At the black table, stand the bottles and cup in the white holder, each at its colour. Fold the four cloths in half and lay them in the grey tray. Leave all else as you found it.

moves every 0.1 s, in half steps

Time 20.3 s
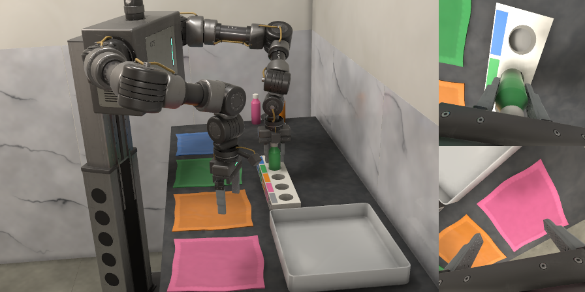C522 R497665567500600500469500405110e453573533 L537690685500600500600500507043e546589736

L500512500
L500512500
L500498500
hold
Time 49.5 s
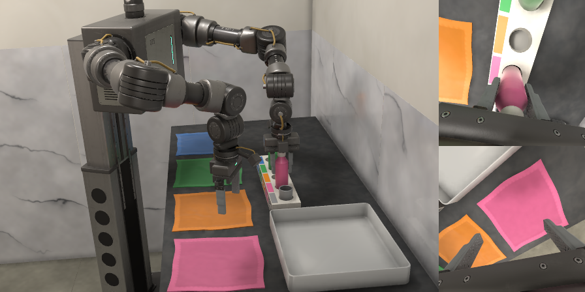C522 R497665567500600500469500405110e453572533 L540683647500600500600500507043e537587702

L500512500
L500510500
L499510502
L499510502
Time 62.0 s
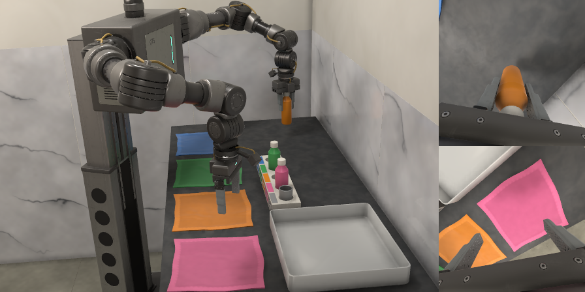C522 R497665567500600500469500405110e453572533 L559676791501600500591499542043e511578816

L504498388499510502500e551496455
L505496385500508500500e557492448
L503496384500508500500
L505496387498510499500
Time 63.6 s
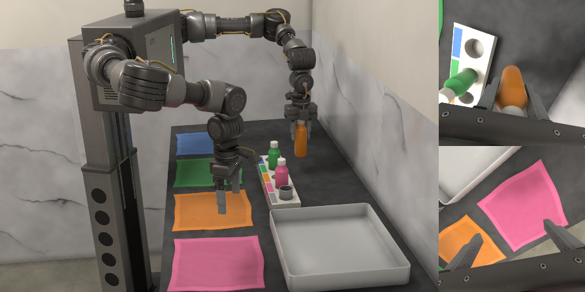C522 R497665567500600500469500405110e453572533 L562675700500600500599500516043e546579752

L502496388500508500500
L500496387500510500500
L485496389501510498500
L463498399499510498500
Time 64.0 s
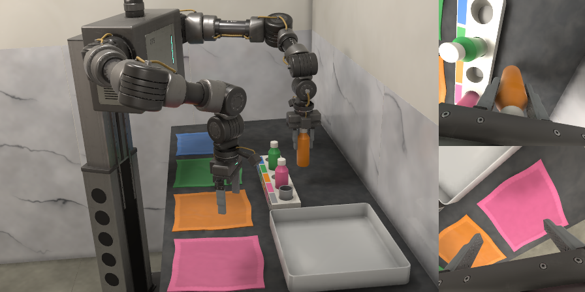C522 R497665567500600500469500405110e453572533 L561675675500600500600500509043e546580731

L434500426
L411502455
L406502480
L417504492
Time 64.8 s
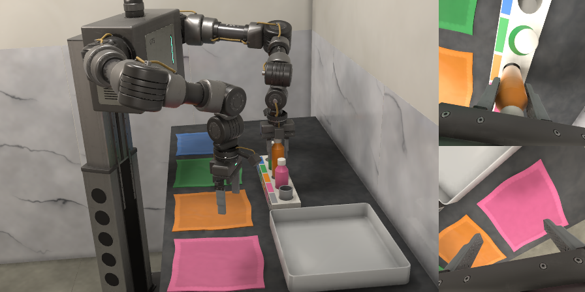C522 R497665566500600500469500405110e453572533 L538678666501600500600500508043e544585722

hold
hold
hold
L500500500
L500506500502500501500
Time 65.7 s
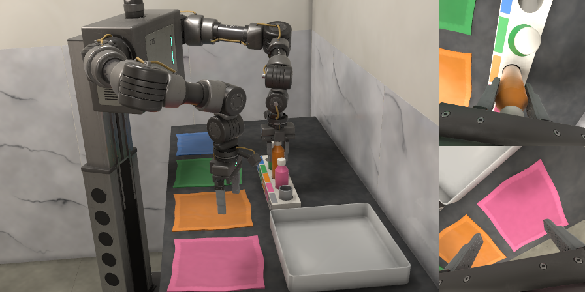C522 R497665567500600500469500405110e453572533 L538681666500600501600500507043e544586720

L499510502
L500512500
L500512500
L498512499
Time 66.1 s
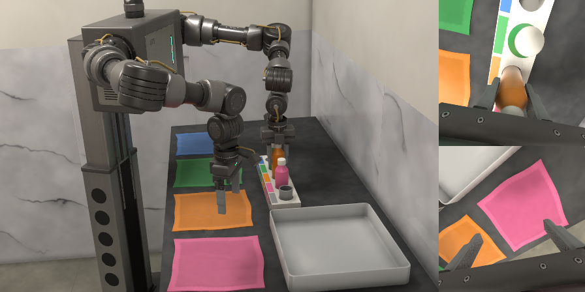C522 R497665567500600500469500405110e453572533 L538683666500600500600500507043e543588720

L500510500
L500510500
L499510502
L499510502
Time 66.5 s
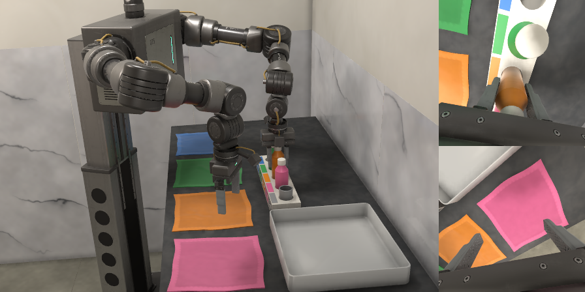C522 R497665567500600500469500405110e453572533 L538686666500600501600500507043e543589720

L500512500
L500512500
L498512499
L498510499
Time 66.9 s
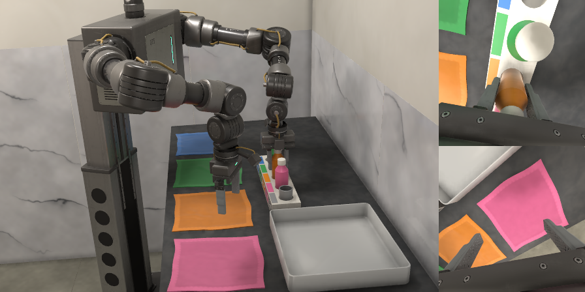C522 R497665567500600500469500405110e453572533 L538688666500600501600500507043e543591720

L498510499
L500510500
L500510500499500502500
L500510500
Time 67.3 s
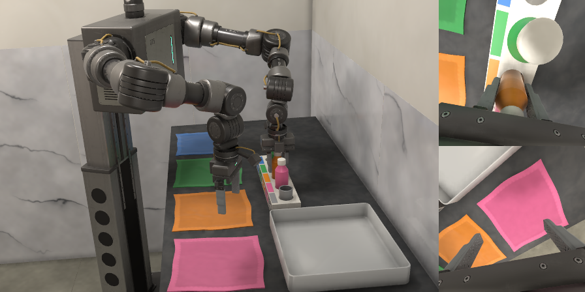C522 R497665567500600500469500405110e453572533 L538690666500600500600500507043e542593719

L500498500500500500500
hold
hold
hold
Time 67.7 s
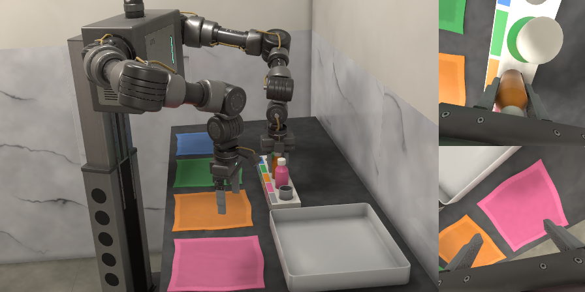C522 R497665567500600500469500405110e453572533 L538690666500600500600500507043e542593719

hold
hold
L499500502500500500519
hold
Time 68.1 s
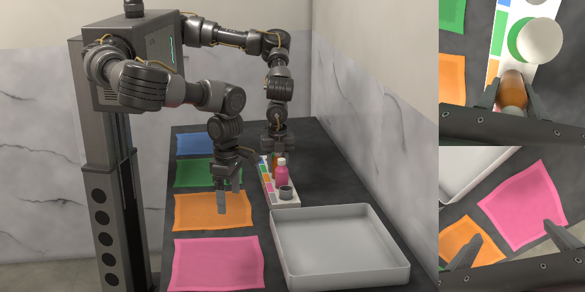C522 R497665567500600500469500405110e453572533 L538690666500600500600500507043e542593719

hold
hold
hold
hold
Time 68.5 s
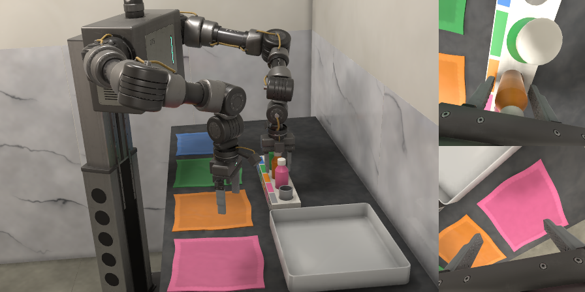C522 R497665567500600500469500405110e453572533 L538690666500600500600500507062e542593720

hold
hold
L500482500
L500460500
L500432500
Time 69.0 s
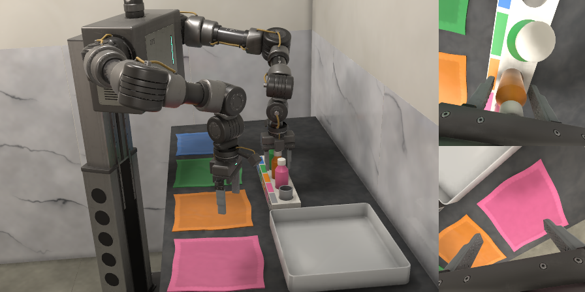C522 R497665567500600500469500405110e453572533 L538687666500600500600500507062e543590720

L498416499
Re502500501 L499400504e508406509
L497398516e503384509
L490426553500498500500e506408543
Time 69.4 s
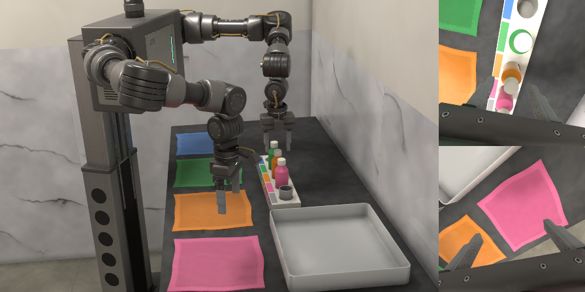C522 R497665567500600500469500405110e453572533 L538669667500600500600500507062e544574722

L481464590499494502500e509458582
L476492614499494502500
L477502618499494502500
L475506618500494500500
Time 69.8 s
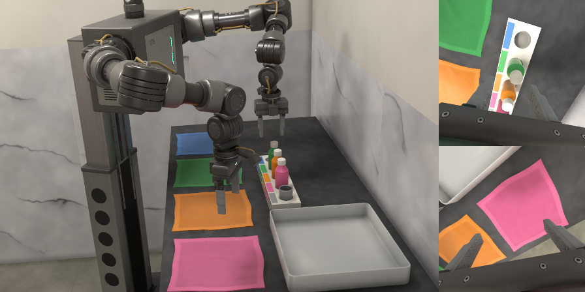C522 R497665567500600500469500405110e453572533 L534664687500600500599500511062e546568740

L474504615500492500500
L473504613502492501500
L472504615502490501500e481500611
L470504614502490501500e474502607
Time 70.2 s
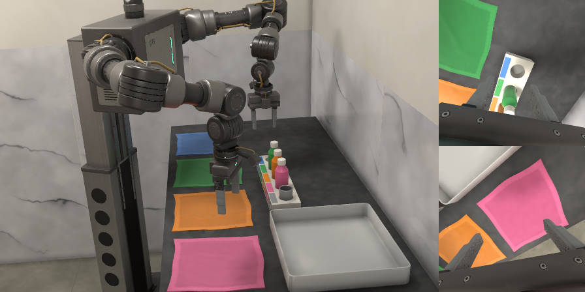C522 R497665566500600500469500405110e453572533 L529665710500600500599500517062e544569762

L470504616500490500503e464502613
L470506614500492500500
L471504612500492500500
L470504614502490501500
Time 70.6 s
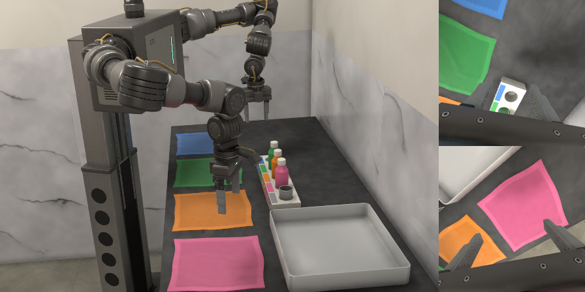C522 R497665567500600500469500405110e453572533 L523666733500600499597500523065e535571786

L470504614502490501500
L470504614502490501500
L470504614500492500500
L470504614500490500500
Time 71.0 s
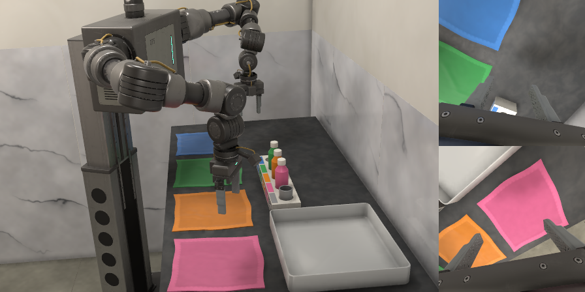C522 R497665567500600500469500405110e453572533 L517667756500600500596500529065e516574811

L469504612500490500500
L470504614502490501500
L471506612502492501500
L469506612500490500500
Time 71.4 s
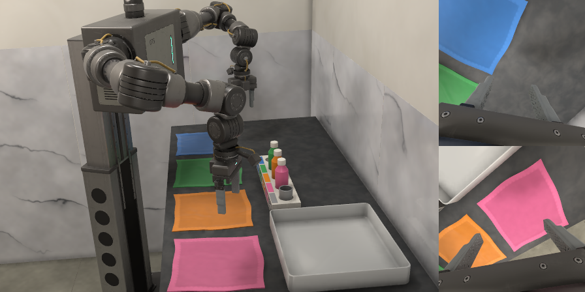C522 R497665567500600500469500405110e453572533 L511668778500600500594500535065e487579829

L469506612500490500503e360512542
L468504616500490500500e375490527
L470504614502492501500e397468517
Re500498500 L472502615502492501500e412458509
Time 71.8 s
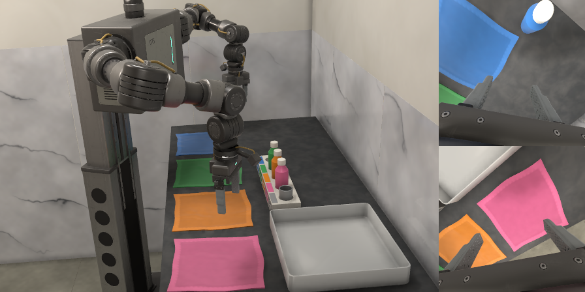C522 R497665567500600500469500405110e453572533 L505669801499600499591501541068e461579836

L473502613502490499500e424464502
L473504605502492499500e433478501
L475504593500492500500e444490500
L480502575500494500500
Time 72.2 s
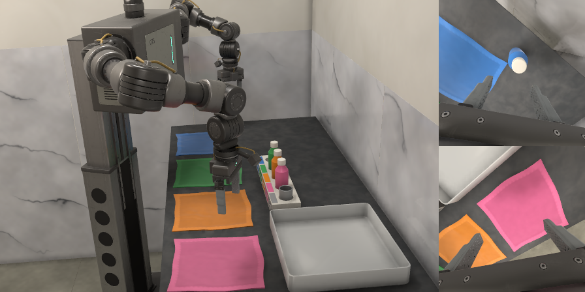C522 R497665567500600500469500405110e453572533 L500669822500600499588500547068e448573836

L486502554
L494500527
L500500508500498500500
L500500500
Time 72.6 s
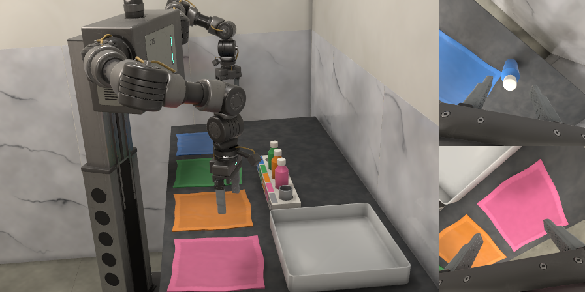C522 R497665567500600500469500405110e453572533 L498670829500600500588500548068e445573836

hold
hold
L501510498
L501522498502500501497
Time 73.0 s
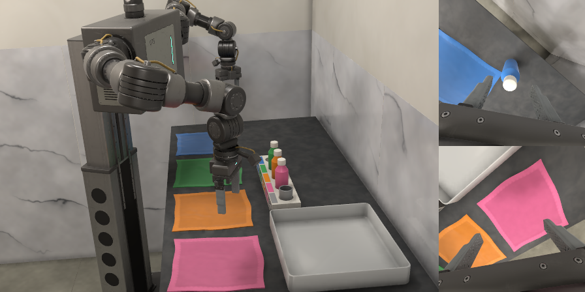C522 R497665567500600500469500405110e453572533 L498671829500600499587501549068e445573836

L499538498
L499548498
L499558498501500498500e516522503
L499562496501500498496e520524502
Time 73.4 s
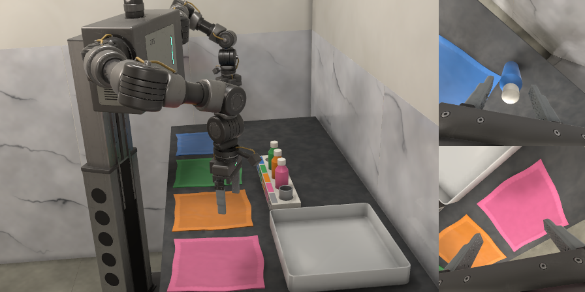C522 R497665567500600500469500405110e453572533 L498681828500600500587500549061e448575836

Re500504500 L499560498e523520501
L497554497e525514499
L499542498e519512499
L499530498
